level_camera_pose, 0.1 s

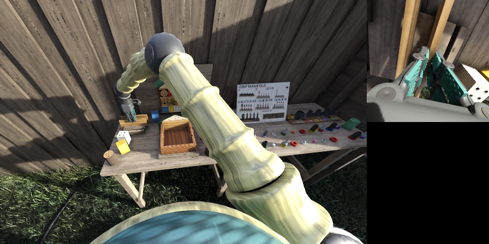R -364 576 668, -1 100 -1, 12 -1 -99, 9. Base. Camera 668, 0 67 74, 100 0 0
R409644417499600499512499401009 B500500500

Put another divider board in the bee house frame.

R409642417499600499512499401000
